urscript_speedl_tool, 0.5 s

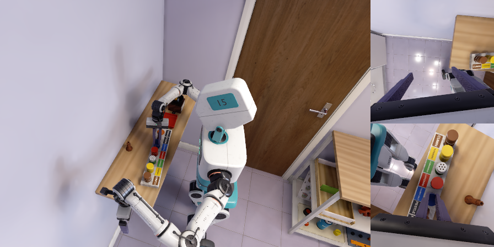R -69 1245 908, -1 97 -24, -100 -1 -2, 20. L -151 1100 394, 0 100 0, 7 0 100, 128. Base. Camera 1335, 7 76 65, 100 -9 0

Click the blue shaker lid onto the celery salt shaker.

speedl(in_tool([0.015, 0.001, -0.087, 0.00, 0.00, -0.01]), a=5) # right
rq_move(215) # right
speedl(in_tool([0.000, 0.000, 0.000, 0.00, 0.00, 0.00]), a=5) # left
rq_move(0) # left
set_base([0.000, 0.000, 0.000])
